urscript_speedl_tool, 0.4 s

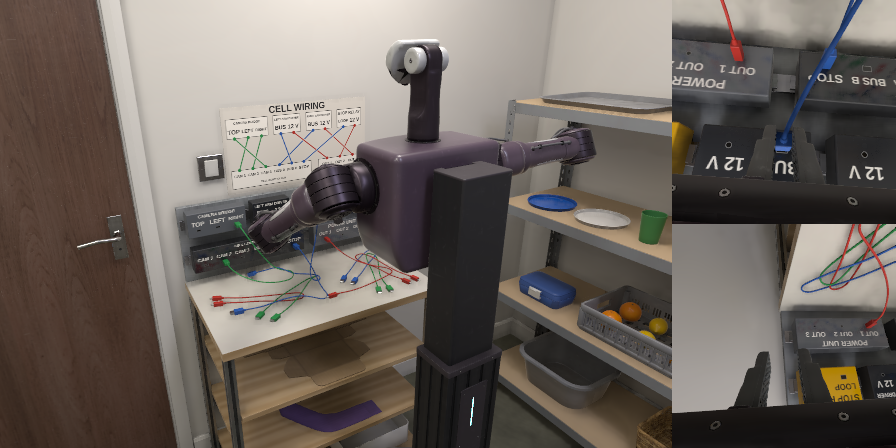R 296 580 1622, -50 64 58, -76 -1 -65, 26. L -88 585 1605, -36 65 66, -88 0 -47, 15. Base. Camera 792, -1 36 93, 100 2 0

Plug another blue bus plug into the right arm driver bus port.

speedl(in_tool([0.000, 0.000, 0.000, 0.00, 0.00, 0.00]), a=5) # right
rq_move(195) # right
speedl(in_tool([-0.022, 0.001, 0.027, -0.01, -0.01, 0.00]), a=5) # left
rq_move(255) # left
set_base([0.000, 0.000, 0.000])
